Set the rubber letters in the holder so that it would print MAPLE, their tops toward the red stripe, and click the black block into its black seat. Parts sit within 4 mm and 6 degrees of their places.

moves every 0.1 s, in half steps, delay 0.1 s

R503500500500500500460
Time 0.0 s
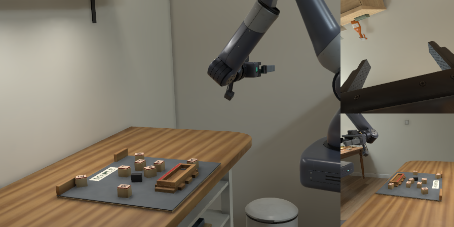C511 R567545641558507581418501558110e575471573

R499500499499502501460
R491502497497502506460
R470506488489506517460
R441512475478512529460
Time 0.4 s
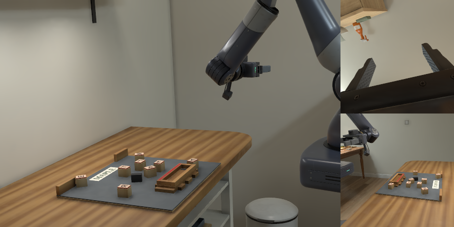C511 R565546640559510580419499559084e575471573

R413516465472516539463
R394518458469518548500
R384520451466516551500
R379518447465514552500
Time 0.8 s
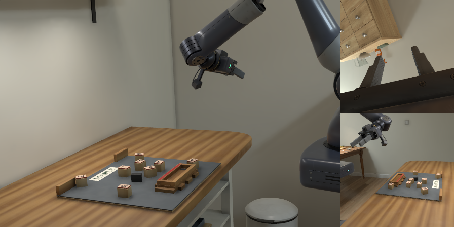C511 R544549632559546567429489570048e574471570

R379516447468512552500
R379514447470512549500
R377514445470512549500
R377514445472510548500
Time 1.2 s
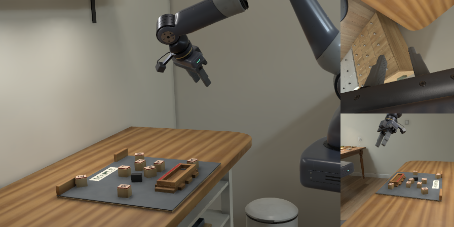C511 R517553620540578547442482579042e569473569

R377514445472510548500
R375514443470510546500
R377512445470508546500
R376512442472508548500
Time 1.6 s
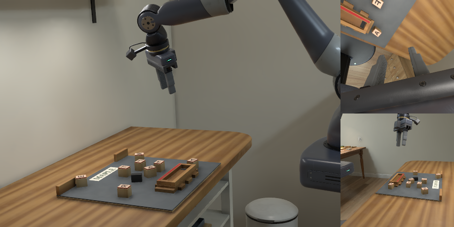C511 R489556608512596526454482587042e562478569

R375512440470510549500
R378514440469510548500
R378514440469508548500
R376512439469508548500
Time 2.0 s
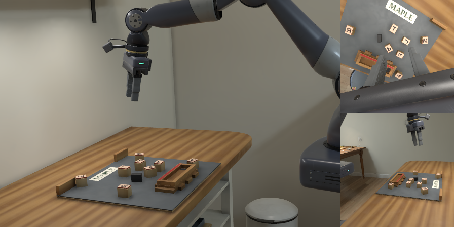C511 R461558595478597505466487593042e555484570

R386512443469508545500
R404512451473508540500
R431508465480506530500
R463504481486504517500
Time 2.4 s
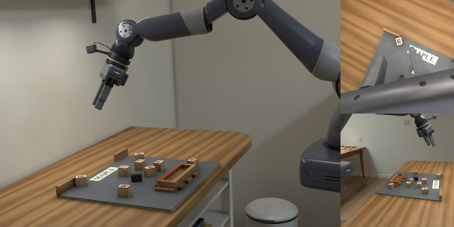C511 R437561583449585488473498596042e548492570

R487502493495502509500
R499500499
hold
hold
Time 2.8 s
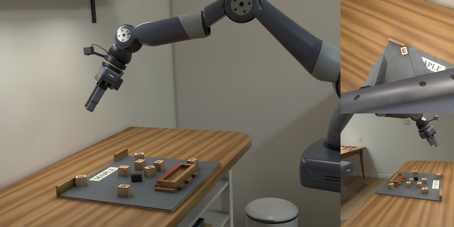C511 R434562581445582486474500597042e547494570

hold
hold
R504496501
R507496501
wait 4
R503504500e499510501
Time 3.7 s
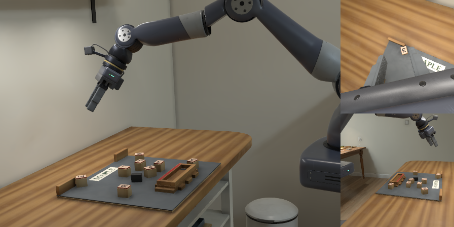C511 R434561581445582486474500597042e547494570

R503518500e499522501
R503530500e500534500
R503540500e500542500
R503550500e499546501
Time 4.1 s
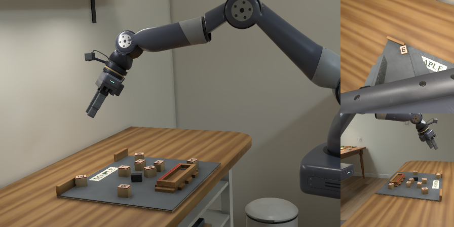C511 R434567581445582486474500597042e547498570

R503550500e499544501
R504544501e499542501
R504538501e500542500
R501538501e500542500
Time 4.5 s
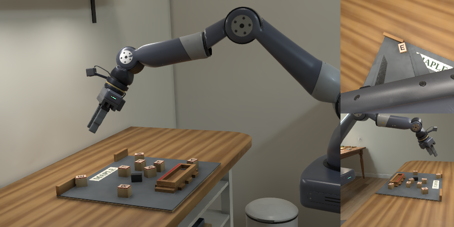C511 R434578581445582485474500597042e547508570

R501538501e499542501
R503536500e500540500
R503536500e500540500
R503536500e500540500
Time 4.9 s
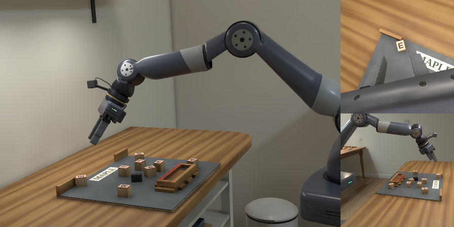C511 R434587581445582486474500597042e547517570

R503538500e500542500
R503538500e500542500
R503536500e500542500
R503526500e503538500
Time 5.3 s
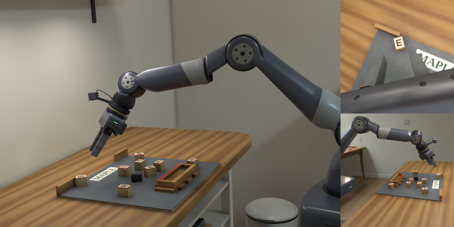C511 R434596581445582486474500597042e547526570

R504512501e503522500
hold
hold
hold
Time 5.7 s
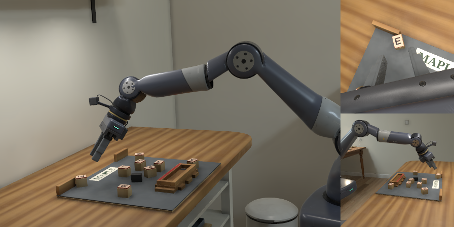C511 R434599581444582486474500597042e547531570

hold
hold
R499500501499500501494
R493506502499502501500
R484520499
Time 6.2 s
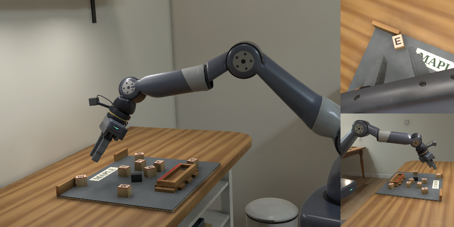C511 R434599581444582485474500597039e547532570

R476534497
R469546493
R467548491
R470544491
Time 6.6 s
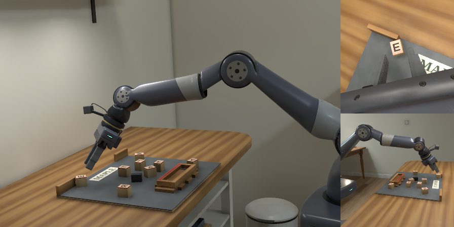C511 R428606581444582486475500597036e542539570

R476538494500502500500
R486524498
R494510497
hold
